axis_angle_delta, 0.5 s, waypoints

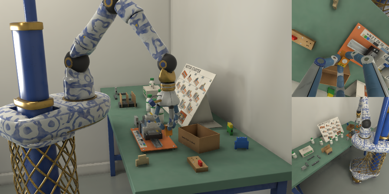R 160 -450 108, 1 -2 -100, 55 84 -1, 20, tips 0 -8 146, 20 12 147, -20 11 146. Base. Camera -753 -1193 516, 71 67 -24, 68 -73 -2

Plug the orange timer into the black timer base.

position: 1.5 8.5 0.5; rotation: 0.34 0.24 0.91 1.0; gripper: 0.5; thumb: 0.0 0.2 -0.1; index: -0.6 -0.2 -0.2; middle: 0.6 -0.2 -0.2
base: 0.0 0.0 0.0
